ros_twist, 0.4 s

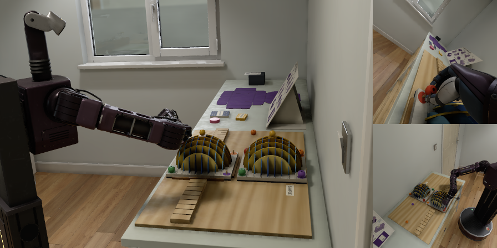R 586 -16 73, 23 10 -97, 89 39 25, 19, tips 13 20 106, 17 53 104, 4 50 103, -8 32 49, -18 32 46. Base. Camera -431 -1377 683, 58 76 -30, 78 -62 -6

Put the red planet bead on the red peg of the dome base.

twist: {linear: {x: 0.004, y: 0.000, z: -0.006}, angular: {x: -0.01, y: 0.14, z: 0.00}}
gripper: {position: 0.004}
thumb: {thumb_x: 0.000, thumb_y: 0.000, thumb_z: 0.000}
index: {index_x: 0.000, index_y: 0.000, index_z: 0.000}
middle: {middle_x: 0.000, middle_y: 0.000, middle_z: 0.000}
ring: {ring_x: 0.000, ring_y: 0.000, ring_z: 0.000}
little: {little_x: 0.000, little_y: 0.000, little_z: 0.000}
cmd_vel: {linear: {x: 0.000, y: 0.000}, angular: {z: 0.000}}
